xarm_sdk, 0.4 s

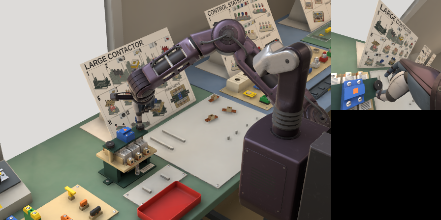R 539 -11 155, 0 -1 -100, 69 -72 0, 25, tips 13 14 105, 13 65 105, 5 37 62, -8 34 56, -18 33 50. Base. Camera -394 896 979, 58 -63 -52, -74 -67 -1
arm.set_servo_cartesian([538.7, -10.5, 155.5, 179.9, 0.3, 43.6])
arm.set_gripper_position(261)
arm.move_thumb(12.6, 13.6, 104.5)
arm.move_index(12.6, 65.3, 105.1)
arm.move_middle(5.5, 36.5, 62.3)
arm.move_ring(-8.4, 33.7, 55.7)
arm.move_little(-17.9, 33.1, 49.9)
base.move(0.0, 0.0, 0.0)

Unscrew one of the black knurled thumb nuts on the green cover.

arm.set_servo_cartesian([538.0, -10.1, 134.8, 180.0, -0.2, 43.6])
arm.set_gripper_position(70)
arm.move_thumb(12.6, 26.6, 104.5)
arm.move_index(12.6, 53.3, 105.1)
arm.move_middle(5.7, 36.6, 62.5)
arm.move_ring(-8.5, 33.1, 55.6)
arm.move_little(-17.2, 33.1, 50.0)
base.move(0.1, 0.1, 0.0)
